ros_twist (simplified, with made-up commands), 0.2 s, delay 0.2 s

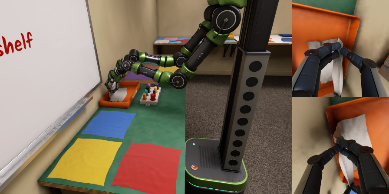R 780 -68 115, 36 -1 -93, -93 4 -36, 0, tips 0 -6 146, 12 6 147, -12 5 147. L 766 126 98, 36 3 -93, 93 6 37, 0, tips 0 8 143, 12 -8 145, -12 -8 145. Base. Camera 251 1170 614, 22 -86 -46, -97 -22 -6

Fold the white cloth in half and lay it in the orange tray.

right_twist: {linear: {x: -0.016, y: -0.019, z: -0.060}, angular: {x: 0.00, y: 0.22, z: 0.07}}
right_gripper: {position: 0.000}
right_thumb: {thumb_x: 0.000, thumb_y: 0.000, thumb_z: 0.000}
right_index: {index_x: 0.000, index_y: 0.000, index_z: 0.000}
right_middle: {middle_x: 0.000, middle_y: 0.000, middle_z: 0.000}
left_twist: {linear: {x: -0.031, y: -0.024, z: -0.047}, angular: {x: 0.00, y: 0.25, z: 0.00}}
left_gripper: {position: 0.000}
left_thumb: {thumb_x: 0.000, thumb_y: 0.000, thumb_z: 0.000}
left_index: {index_x: 0.000, index_y: 0.000, index_z: 0.000}
left_middle: {middle_x: 0.000, middle_y: 0.000, middle_z: 0.000}
cmd_vel: {linear: {x: 0.000, y: 0.000}, angular: {z: 0.00}}
